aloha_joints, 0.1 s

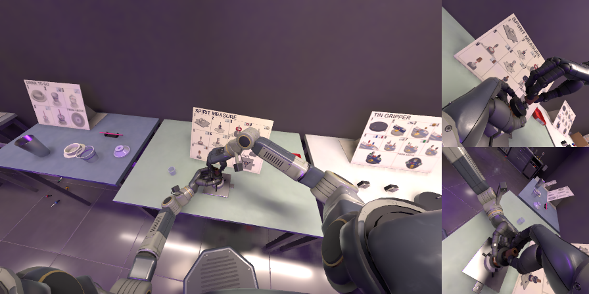R joints 41 51 -81 90 71 -66 -34, 464 -48 146, 0 0 -100, 26 97 0, 11, tips 16 33 124, 23 60 125, 6 58 125, -10 40 58, -22 41 53. L joints 38 5 -53 62 121 -47 -37, 465 -43 95, -1 -100 0, -100 1 0, 27, tips 16 -17 124, 16 -74 125, 6 -44 68, -10 -40 60, -21 -40 55. Torso joints 722. Base. Head -9 50. Camera 109 -12 730, 64 -10 -76, -15 -99 0
[0.658, 0.080, -0.918, 1.074, 2.114, -0.817, -0.644, 0.28, 0.016, -0.017, 0.124, 0.016, -0.074, 0.125, 0.006, -0.044, 0.068, -0.010, -0.040, 0.060, -0.021, -0.040, 0.055, 0.711, 0.898, -1.412, 1.573, 1.243, -1.145, -0.602, 0.12, 0.016, 0.033, 0.124, 0.023, 0.060, 0.125, 0.006, 0.058, 0.125, -0.010, 0.040, 0.058, -0.022, 0.041, 0.053, 0.722, 0.000, 0.000, 0.000, -0.151, 0.868]

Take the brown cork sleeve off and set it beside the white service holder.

[0.656, 0.081, -0.918, 1.069, 2.119, -0.816, -0.651, 0.12, 0.016, -0.043, 0.118, 0.018, -0.047, 0.117, 0.006, -0.044, 0.065, -0.010, -0.040, 0.058, -0.021, -0.040, 0.054, 0.710, 0.923, -1.411, 1.585, 1.260, -1.151, -0.583, 0.00, 0.017, 0.052, 0.117, 0.022, 0.050, 0.122, 0.006, 0.048, 0.120, -0.010, 0.041, 0.057, -0.021, 0.041, 0.051, 0.723, 0.000, 0.000, 0.000, -0.153, 0.868]
